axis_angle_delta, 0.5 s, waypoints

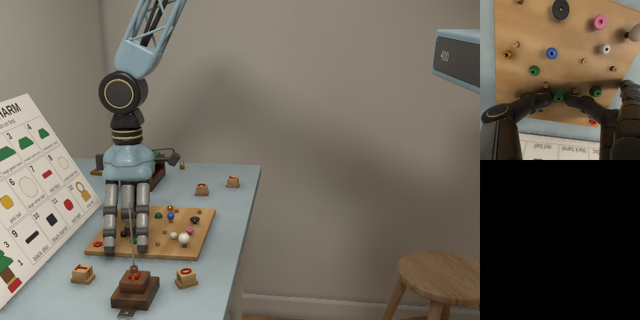R 743 -130 819, -1 5 -100, -13 99 5, 21, tips 0 -26 158, 30 112 167, 0 18 160, -30 112 167. Base. Camera 482 778 1261, 4 -95 -31, -100 -4 0

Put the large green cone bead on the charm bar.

position: -0.3 1.3 5.7; rotation: -0.01 -0.02 -1.00 7.8; gripper: 0.6; thumb: 0.0 0.4 -0.1; index: 0.0 -1.1 0.7; middle: 0.0 -0.6 -0.3; ring: 0.0 -1.4 0.7
base: 0.0 0.0 0.0
